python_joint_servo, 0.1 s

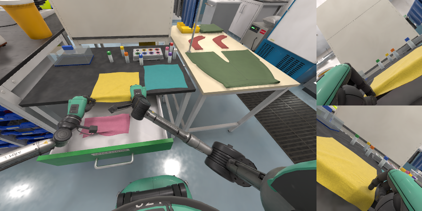R joints 35 10 -52 100 -24 -65 58, 568 51 816, 46 9 -88, 88 4 47, 42, tips 15 7 124, 16 84 126, 6 43 74, -10 40 66, -21 39 59. L joints 47 73 -78 113 -57 -46 129, 558 268 820, 76 -10 -64, -64 6 -76, 0, tips 15 -39 125, 18 -49 125, 6 -45 63, -10 -43 56, -22 -41 51. Torso joints 207. Base. Head -8 42. Camera 153 -11 1249, 61 -10 -78, -14 -99 2
right.servo_j([0.606, 0.166, -0.908, 1.750, -0.416, -1.127, 1.010])
right.gripper.move(0.042)
right.move_thumb(0.015, 0.007, 0.124)
right.move_index(0.016, 0.084, 0.126)
right.move_middle(0.006, 0.043, 0.074)
right.move_ring(-0.010, 0.040, 0.066)
right.move_little(-0.021, 0.039, 0.059)
left.servo_j([0.825, 1.274, -1.361, 1.967, -1.002, -0.795, 2.255])
left.gripper.move(0.000)
left.move_thumb(0.015, -0.039, 0.125)
left.move_index(0.018, -0.049, 0.125)
left.move_middle(0.006, -0.045, 0.063)
left.move_ring(-0.010, -0.043, 0.056)
left.move_little(-0.022, -0.041, 0.051)
torso.move(0.207)
base.move(0.000, 0.000, 0.000)
head.move(-0.138, 0.733)

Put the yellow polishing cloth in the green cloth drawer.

right.servo_j([0.618, 0.161, -0.899, 1.723, -0.401, -1.116, 1.004])
right.gripper.move(0.043)
right.move_index(0.015, 0.087, 0.125)
right.move_middle(0.006, 0.044, 0.074)
left.servo_j([0.826, 1.273, -1.361, 1.965, -1.001, -0.794, 2.254])
left.move_thumb(0.016, -0.057, 0.119)
left.move_index(0.020, -0.033, 0.118)
left.move_ring(-0.011, -0.042, 0.056)
left.move_little(-0.021, -0.041, 0.051)
